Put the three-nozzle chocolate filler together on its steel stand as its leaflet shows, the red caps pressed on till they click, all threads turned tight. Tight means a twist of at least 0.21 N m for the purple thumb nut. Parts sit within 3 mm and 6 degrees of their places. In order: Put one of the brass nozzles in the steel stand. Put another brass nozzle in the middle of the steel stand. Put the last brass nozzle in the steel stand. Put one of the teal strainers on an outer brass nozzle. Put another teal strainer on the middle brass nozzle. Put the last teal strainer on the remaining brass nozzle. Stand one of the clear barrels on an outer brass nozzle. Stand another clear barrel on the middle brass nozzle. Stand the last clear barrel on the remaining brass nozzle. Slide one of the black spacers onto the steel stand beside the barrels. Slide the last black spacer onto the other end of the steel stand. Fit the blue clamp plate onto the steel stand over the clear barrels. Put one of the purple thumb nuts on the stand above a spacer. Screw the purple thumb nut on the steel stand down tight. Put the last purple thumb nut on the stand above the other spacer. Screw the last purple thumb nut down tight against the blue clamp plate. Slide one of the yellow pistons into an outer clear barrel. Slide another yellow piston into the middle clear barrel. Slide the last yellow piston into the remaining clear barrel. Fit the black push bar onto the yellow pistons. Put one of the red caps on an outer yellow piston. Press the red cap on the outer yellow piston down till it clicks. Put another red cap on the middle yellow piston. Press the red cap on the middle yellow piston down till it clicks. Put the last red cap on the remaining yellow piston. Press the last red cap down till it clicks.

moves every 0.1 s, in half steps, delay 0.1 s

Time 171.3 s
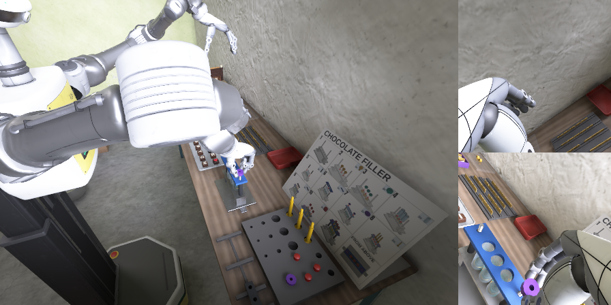C537 R502628399500600500572500570018t515531634i525567635m507565635r489546561e479523313 L487554500500600500406500467104t509510633i525388635m506387635r489387631e396546535

R501504502t500520493
R501508502502500499500t500520494
R500512500t500520494
R497516499t500519494m499491496
R497516499t500520494
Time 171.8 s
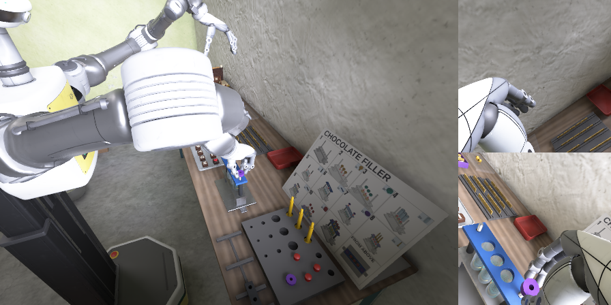C537 R503629400500600501572499570018t516532634i526567636m507566635r489546561e480525313 L487554500500600500406500467104t509510633i525388635m506387635r489387631e396546535

R497514499t500520494
R499510498t500520493
R499506498t500520494
Rt500520494m499492497
Rt500520494
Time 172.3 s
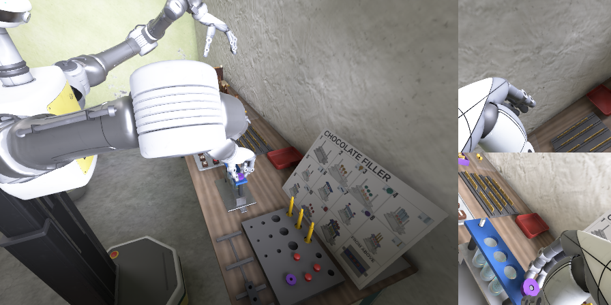C537 R502633399501600501572499570018t515531634i526566636m507565635r489546561e481528313 L487554500500600500406500467104t509510633i525388635m506387635r489387631e396546535

Rt500520493
R499500498500506500500t500520494m500493497
R498500497500544500500t500521494e510518518
R498500497500586500500t500521494
R497500499500610500500t500520494e526532574
R497500499500606500500t500515495i498492497m500494497
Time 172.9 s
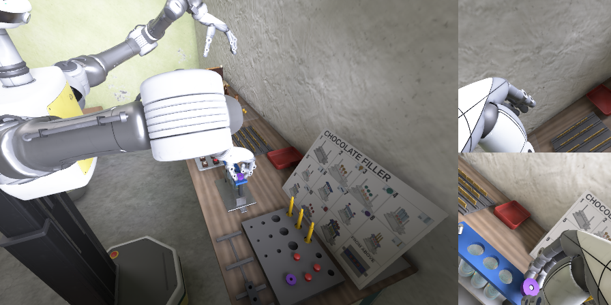C537 R502633399500600501593499538018t515531634i526566636m507565635r489546561e483531316 L486554500500600500406500467104t509510633i525388635m506387635r489387631e396546535

R497500499499570498500t500505498i499497499m500498499
R497500499499530498500t500500499i500501500m500501500
Rt500501500
Rt500501500i500502500m500501500
Rt500500501m500501500
